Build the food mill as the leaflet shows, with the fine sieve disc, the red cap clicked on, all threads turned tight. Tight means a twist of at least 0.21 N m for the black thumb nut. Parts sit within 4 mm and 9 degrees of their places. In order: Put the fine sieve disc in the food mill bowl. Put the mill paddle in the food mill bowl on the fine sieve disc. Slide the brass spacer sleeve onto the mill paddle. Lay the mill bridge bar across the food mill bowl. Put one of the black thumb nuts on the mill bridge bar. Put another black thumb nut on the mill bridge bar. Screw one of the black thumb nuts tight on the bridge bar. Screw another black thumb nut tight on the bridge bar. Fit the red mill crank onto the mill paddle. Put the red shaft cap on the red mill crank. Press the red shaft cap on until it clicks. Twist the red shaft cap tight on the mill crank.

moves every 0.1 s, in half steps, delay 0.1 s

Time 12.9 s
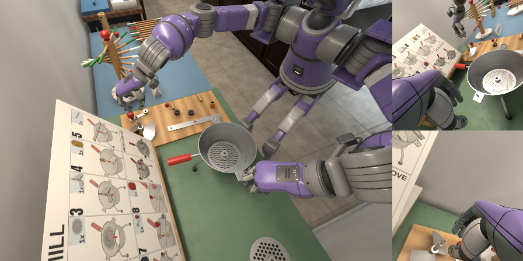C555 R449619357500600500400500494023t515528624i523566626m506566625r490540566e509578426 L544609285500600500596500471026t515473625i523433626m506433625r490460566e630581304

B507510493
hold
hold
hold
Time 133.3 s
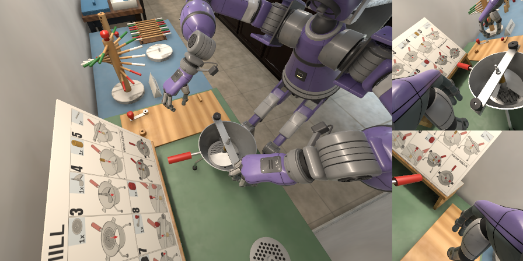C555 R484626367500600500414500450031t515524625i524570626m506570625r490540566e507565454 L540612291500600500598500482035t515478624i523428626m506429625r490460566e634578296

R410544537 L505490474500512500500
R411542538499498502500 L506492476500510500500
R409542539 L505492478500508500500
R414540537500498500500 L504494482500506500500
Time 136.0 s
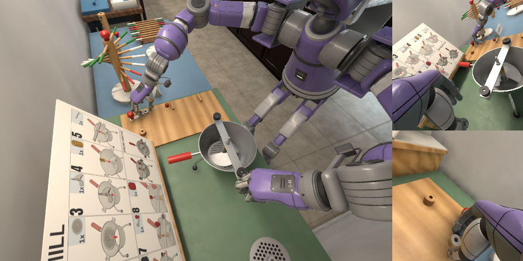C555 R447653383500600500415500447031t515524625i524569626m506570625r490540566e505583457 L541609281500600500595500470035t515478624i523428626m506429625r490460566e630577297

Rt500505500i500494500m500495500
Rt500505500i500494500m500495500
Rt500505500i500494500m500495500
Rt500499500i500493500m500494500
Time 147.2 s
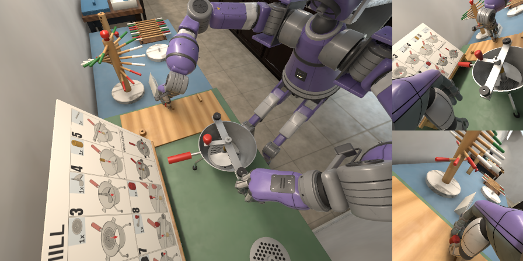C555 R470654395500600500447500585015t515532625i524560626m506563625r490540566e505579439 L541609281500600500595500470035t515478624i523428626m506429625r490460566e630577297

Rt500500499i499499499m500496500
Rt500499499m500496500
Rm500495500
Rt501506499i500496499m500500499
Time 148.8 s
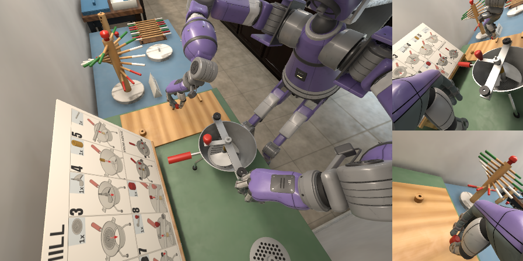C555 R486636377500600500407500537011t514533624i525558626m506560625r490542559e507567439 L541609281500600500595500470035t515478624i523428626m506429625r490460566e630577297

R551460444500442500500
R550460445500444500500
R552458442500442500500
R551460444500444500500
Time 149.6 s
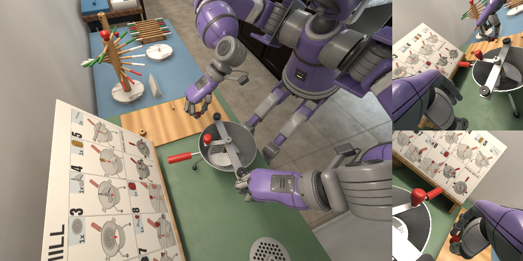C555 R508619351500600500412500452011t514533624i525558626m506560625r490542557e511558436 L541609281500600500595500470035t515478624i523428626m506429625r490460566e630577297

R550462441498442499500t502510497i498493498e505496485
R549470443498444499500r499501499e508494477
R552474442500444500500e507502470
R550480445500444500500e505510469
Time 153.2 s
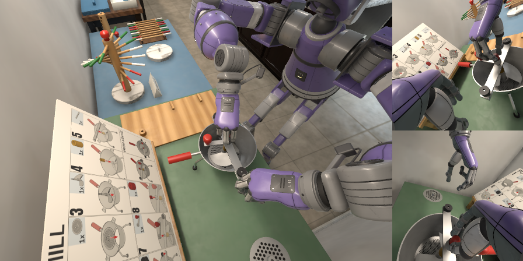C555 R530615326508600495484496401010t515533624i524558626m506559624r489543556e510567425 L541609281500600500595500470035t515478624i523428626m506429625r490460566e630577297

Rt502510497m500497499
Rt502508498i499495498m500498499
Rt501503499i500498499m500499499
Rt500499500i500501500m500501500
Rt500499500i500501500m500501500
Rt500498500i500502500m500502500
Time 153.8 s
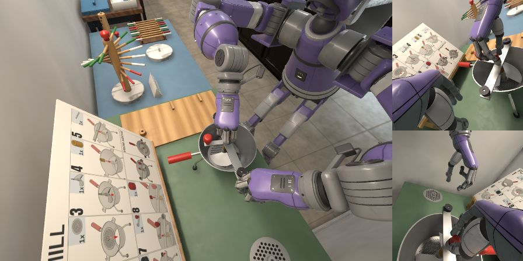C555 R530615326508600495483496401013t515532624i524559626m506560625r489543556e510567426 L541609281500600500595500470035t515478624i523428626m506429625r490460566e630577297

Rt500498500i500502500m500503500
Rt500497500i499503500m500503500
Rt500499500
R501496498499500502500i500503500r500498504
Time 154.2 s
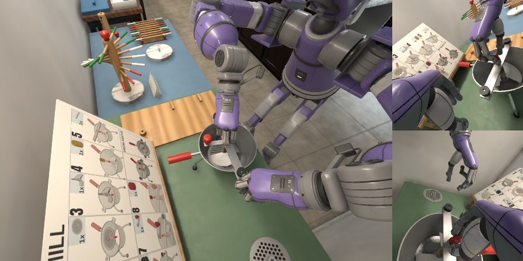C555 R530616326508600495483496401018t515529624i524562626m506563625r489543556e510567426 L541609281500600500595500470035t515478624i523428626m506429625r490460566e630577297

R501484498504500511500r501497507
R502474496511500516500
R502480496508500512500r500499505
Rr500500504
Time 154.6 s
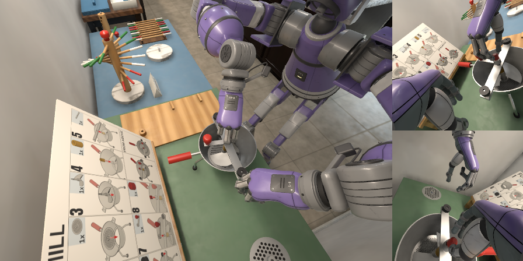C555 R530612326501600499484499401019t515530624i524564626m506564625r490540563e512563423 L541609281500600500595500470035t515478624i523428626m506429625r490460566e630577297

R499500502502500501500i500499499
hold
hold
Rt500503500i500498500m500498500
Rt500505500i500496500m500496500
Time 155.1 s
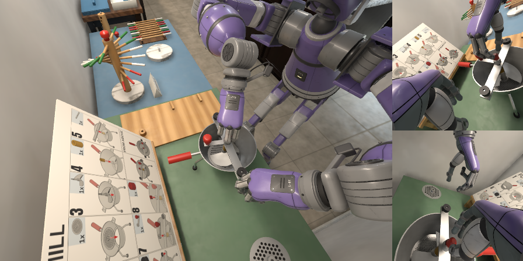C555 R530612326500600500484500401019t515530624i524563625m506564625r490540566e513562422 L541609281500600500595500470035t515478624i523428626m506429625r490460566e630577297

hold
Rt500505500i500496500m500496500
Rt500504500i500496500m500496500
Rt500501500i500501500m500501500
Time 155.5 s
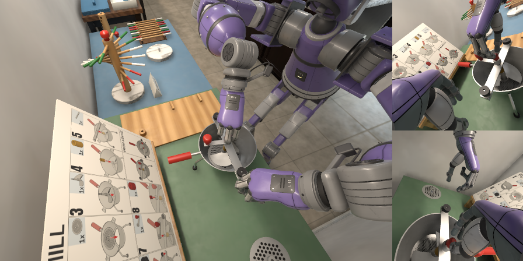C555 R530612326500600500484500401010t515535624i524559625m506560625r490540566e513562422 L541609281500600500595500470035t515478624i523428626m506429625r490460566e630577297

Rt501510497i499496499m500496499r500500499
Rt500501500i500498500m500498500r500499500
Rt501506498i499497499m500497499r500500499
Rt502515494i498493497m499493497r500500497
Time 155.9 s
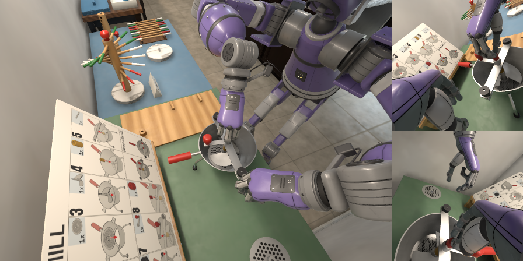C555 R530612326500600500484500401000t515541623i524556625m506556624r490540566e513562422 L541609281500600500595500470035t515478624i523428626m506429625r490460566e630577297

Rt500501500i499500500m500499500r500501500
R500506500t501505498i500497499m500497499r500500499
R500512500t500497501i501500501m500502501r500500497e499500502
R500516500t499493502i501501501m500502502r500500502
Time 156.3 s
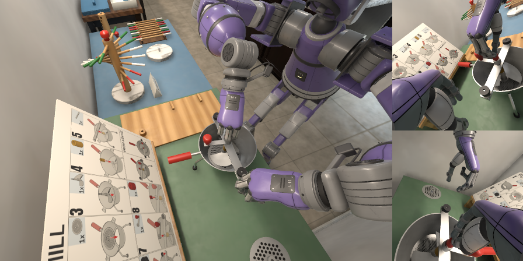C555 R530612326500600500484500401000t516544622i523555624m506554624r490541564e513563422 L541609281500600500595500470035t515478624i523428626m506429625r490460566e630577297

R500522500t499492503m500503502r500500503
R500528500t499491503
R500530500t499492502
R500530500t501492502
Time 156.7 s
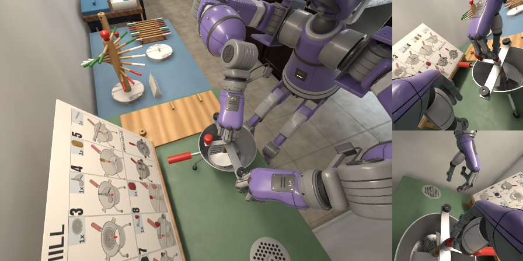C555 R530613326500600499484499401000t514541623i524556625m506556625r490540566e513562422 L542609282500600500595500470035t515478624i523428626m506429625r490460566e630577297

R500522500
R499508502t503496502
R497494501t503498501m500499500
R498492499t503507498i499498499m500497498r500500499
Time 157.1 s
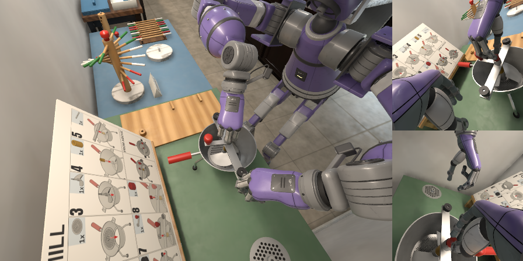C555 R530614326500600500484500401006t513535625i524556625m506557626r490540566e513563422 L542609281500600500595500470035t515478624i523428626m506429625r490460566e630577297

Rt502511497i499496499m500496498r500500497
Rt500502499i500500501m500501500r500500501
Rt500498501m500502501r500500501
Rt499493501i501505500m500505501
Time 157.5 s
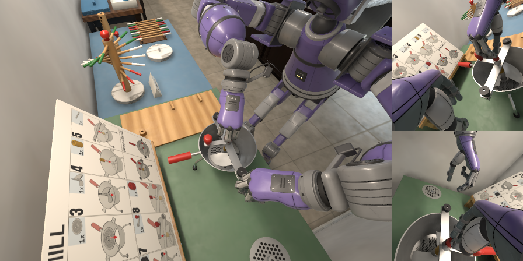C555 R530612326500600500484500401000t515540623i523554625m506554624r490540565e513562422 L541609281500600500595500470035t515478624i523428626m506429625r490460566e630577297

Rt500488501i500509500m500509501
hold
Rt500495500
Rt500500499i500501500m500501500
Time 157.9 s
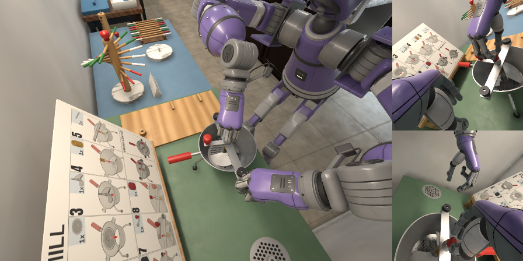C555 R530613326500600500484500401018t515529625i524563626m506563626r490540566e513562422 L541609281500600500595500470035t515478624i523428626m506429625r490460566e630577297

Rt500502500
R500502500t500501500
R503512499
R503522499
R503518499
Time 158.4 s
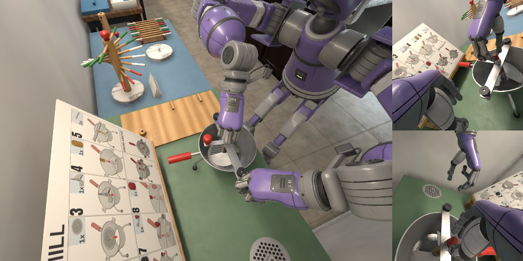C555 R530614326500600500484500401019t515530624i524564626m506564626r490540566e513563422 L541609281500600500595500470035t515478624i523428626m506429625r490460566e630577297

hold
hold
hold
Rt500505500i500494500m500494500
hold
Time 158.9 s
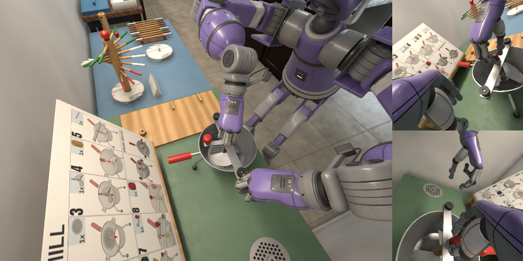C555 R530616326500600500484500401019t515530624i524564626m506564626r490540566e513564422 L541609281500600500595500470035t515478624i523428626m506429625r490460566e630577297

Rt500505500i500493500m500494500
Rt500500499i500493499m500499499
Rt500502499i500496499m500498499
Rt500508498m500496498
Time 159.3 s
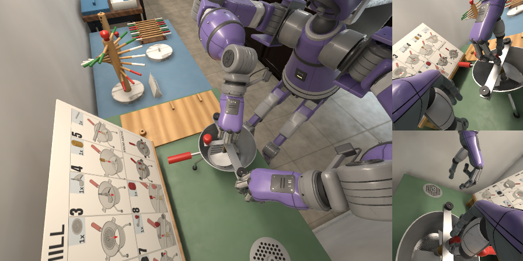C555 R530616326500600500484500401012t515531625i524556626m506560626r490540566e513564422 L541609281500600500595500470035t515478624i523428626m506429625r490460566e630577297

Rt501510498i499499499m500495498r500500497
hold
R501498498i499497499r500500497
R501494498r500500497
R501492498
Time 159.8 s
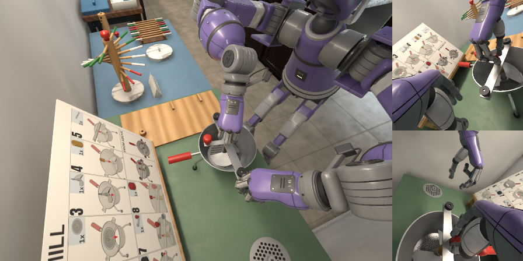C555 R530616325500600500484500401010t515533625i524557626m506559626r490540563e513564422 L541609281500600500595500470035t515478624i523428626m506429625r490460566e630577297

Rr500501497
Rt500509498
Rt500510497i499496498m500494497r500501498
Rr500501498
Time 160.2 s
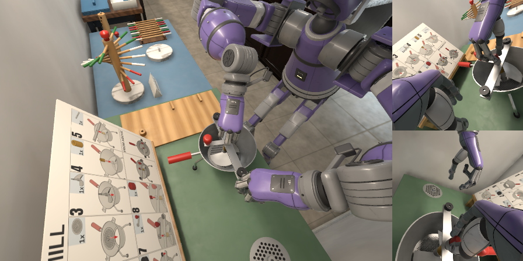C555 R530615325500600500484500401010t515533625i524557626m506560626r490541559e513563421 L541609281500600500595500470035t515478624i523428626m506429625r490460566e630577297

R500496500500512500500r500501498
R500496500500534500500t501510497r500501498
R500496500500550500500i499496499e518468484
R501496498499554502500
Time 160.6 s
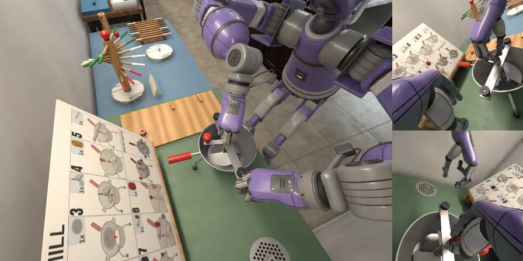C555 R530615325500600500468501405010t515533625i524556625m507560626r490543557e514562420 L541609281500600500595500470035t515478624i523428626m506429625r490460566e630577297

R502498501499554502500
R502498501500552500500
R500498500500554500500
R500498500500554500500
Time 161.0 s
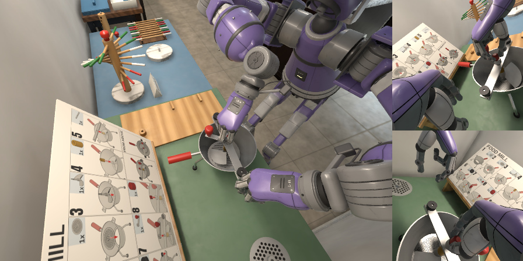C555 R530615325500600500433500426010t515533625i524556625m507560626r490543556e518556415 L541609281500600500595500470035t515478624i523428626m506429625r490460566e630577297

R501498498500554500500
R501498498500552500500e536488459
R502498501500552500500
R500498500500552500500
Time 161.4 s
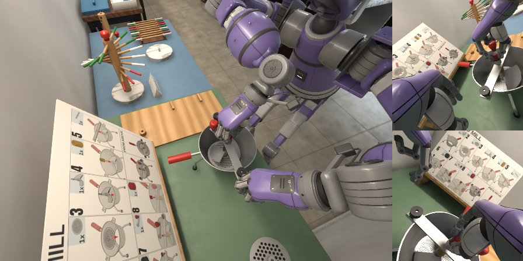C555 R531615325500600500409500459010t515533625i524557625m507560626r490543556e525554406 L541609281500600500595500470035t515478624i523428626m506429625r490460566e630577297

R500498500500554500500
R500498500500554500500
R500498500500542500500
hold
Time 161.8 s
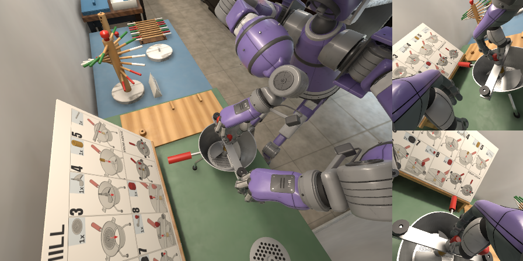C555 R530615325500600500400500498010t515533625i524557625m507560626r490543556e532555398 L541609281500600500595500470035t515478624i523428626m506429625r490460566e630577297

Re500506496
hold
R502498501500500500500
hold
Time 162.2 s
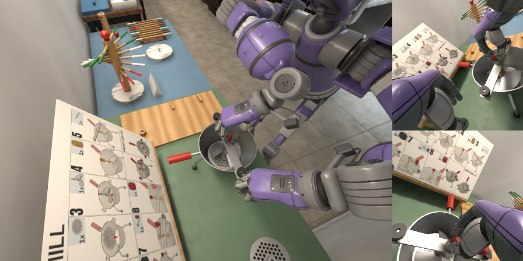C555 R530615325500600500400500502010t515533625i524557625m507560626r490543556e533556396 L541609281500600500595500470035t515478624i523428626m506429625r490460566e630577297

R500498500
Rt501508498i499497499m499495498 Lt500502500i500498500m500497500
R500500500t500503499i500499499m500498499 Lt500507500i500493500m500492500
R500502500t500499500i500501500m500501500 Lt500512500i500488500m500487500
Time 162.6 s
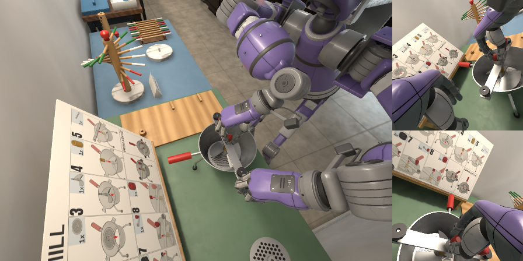C555 R531615325500600500400500502010t515533625i524557625m506560626r490543556e533556396 L541609281500600500595500470037t515479624i523427626m506427625r490460566e630577297

R500502500t500499500i500501500
R500498500t500498500i500502500m500502500 L500498500
R500480500t500498500i500503500m500502500 L503490497
R499456502t500495500i500506500m500505500r500500501 L508480492
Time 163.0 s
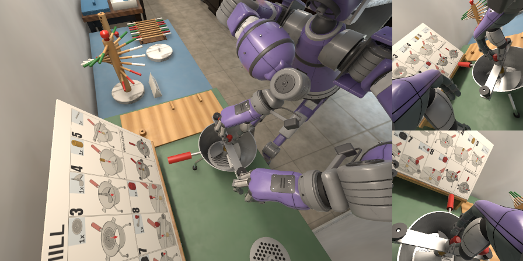C555 R530615325500600500400500502015t515530625i524559625m506562626r490543556e533556396 L542608281500600500595500470059t515490624i523416626m507416625r490460566e630577297

R496438514t500491500i500512500m500509500r500498505 L509474489
R492428527t500487500i500515500m500513499r500499505 L510468487
R486432546t500484499i500517500m500516499r500499506 L512466488
R483440564t500487500i500514500m500513500r500499505 L513464486
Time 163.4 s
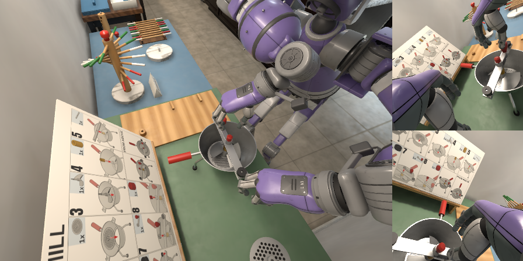C555 R529601329500600499400500502039t515519625i524573625m507574625r490541561e533550400 L544602279500600500595500470059t515490624i523416626m507416625r490460566e630575298

R481450568m500508500 L512468488
R482458562t500497500 L508472491
R485466550r500500501 L508476491
R488474536 L506482492
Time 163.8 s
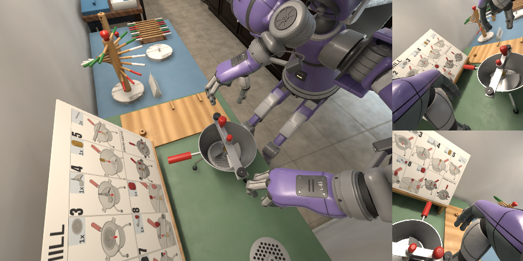C555 R525591343500600499400500502060t515509625i524584625m507584625r490540565e527543413 L546596276500600500595500470059t515490624i523416626m507416625r490460566e629572298

R494488519 L502490495
hold
R500500500 L500500500
hold
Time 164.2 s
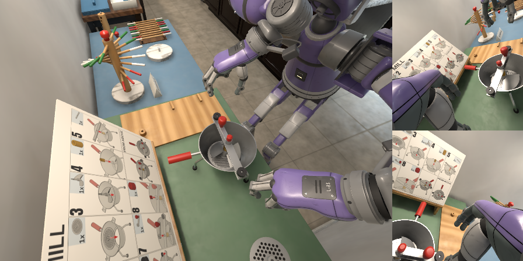C555 R524588347500600500400500502060t515509624i524584625m507584625r490540566e526542418 L547594275500600500595500470059t515490624i523416626m507416625r490460566e628571299

hold
hold
hold
hold
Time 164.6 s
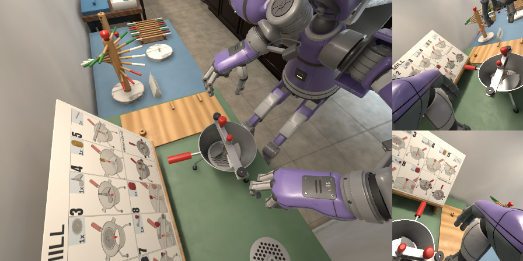C555 R524588347500600500400500502060t515509624i524584625m507584625r490540566e526541418 L547594275500600500595500470059t515490624i523416626m507416625r490460566e628571299

hold
hold
hold
hold
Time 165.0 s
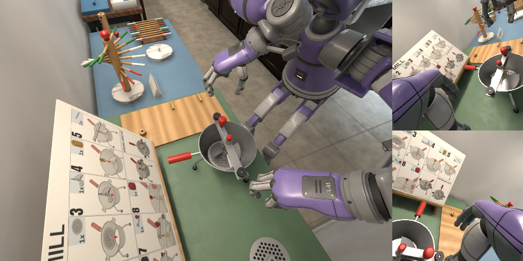C555 R524588347500600500400500502060t515509624i524584625m507584625r490540566e526542418 L547594275500600500595500470059t515490624i523416626m507416625r490460566e628571298

done
